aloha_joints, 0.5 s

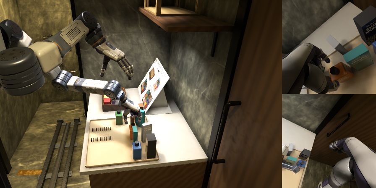R joints 91 4 -79 84 -126 93 -104, 587 91 447, 0 0 -100, 100 0 0, 96, tips 15 -12 123, 21 106 124, 4 106 125, -13 107 122, -28 104 102. L joints 28 21 -28 79 8 -68 40, 636 238 112, -3 -1 -100, -97 -26 3, 32, tips 15 -14 125, 15 -79 126, 6 -44 74, -10 -40 66, -22 -39 60. Torso joints 907. Base. Camera 743 -685 772, -6 88 -47, 100 8 1
[0.490, 0.364, -0.493, 1.386, 0.146, -1.194, 0.692, 0.33, 0.015, -0.014, 0.125, 0.015, -0.079, 0.126, 0.006, -0.044, 0.074, -0.010, -0.040, 0.066, -0.022, -0.039, 0.060, 1.597, 0.074, -1.382, 1.473, -2.200, 1.625, -1.821, 1.00, 0.015, -0.012, 0.123, 0.021, 0.106, 0.124, 0.004, 0.106, 0.125, -0.013, 0.107, 0.122, -0.028, 0.104, 0.102, 0.907, 0.000, 0.000, 0.000]

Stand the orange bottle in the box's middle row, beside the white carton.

[0.492, 0.355, -0.497, 1.346, 0.142, -1.156, 0.687, 0.33, 0.015, -0.014, 0.124, 0.015, -0.079, 0.126, 0.006, -0.044, 0.074, -0.010, -0.041, 0.066, -0.021, -0.039, 0.059, 1.597, 0.074, -1.382, 1.472, -2.200, 1.624, -1.821, 1.00, 0.015, -0.012, 0.123, 0.021, 0.106, 0.124, 0.004, 0.106, 0.125, -0.013, 0.107, 0.122, -0.028, 0.104, 0.102, 0.907, 0.000, 0.000, 0.000]
